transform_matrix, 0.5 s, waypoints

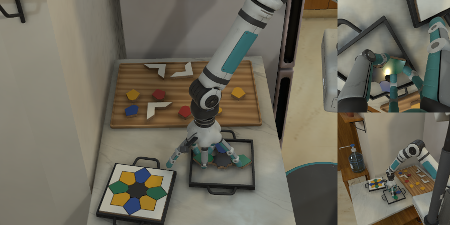R 492 308 34, 1 0 -100, 18 -98 1, 41, tips 0 -28 146, 102 -33 138, 18 23 146, -17 23 147, -102 -33 138. Base. Camera 347 1320 1138, 17 -72 -67, -98 -20 -4
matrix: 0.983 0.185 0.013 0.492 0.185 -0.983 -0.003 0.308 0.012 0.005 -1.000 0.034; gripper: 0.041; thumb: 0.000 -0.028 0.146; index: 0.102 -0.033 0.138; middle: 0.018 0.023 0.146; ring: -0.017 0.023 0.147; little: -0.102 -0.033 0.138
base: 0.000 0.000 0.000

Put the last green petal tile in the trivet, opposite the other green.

matrix: 0.983 0.185 0.013 0.492 0.185 -0.983 -0.003 0.308 0.013 0.005 -1.000 0.030; gripper: 0.027; thumb: 0.000 -0.026 0.145; middle: 0.016 0.022 0.146; ring: -0.015 0.021 0.146; little: -0.101 -0.033 0.138
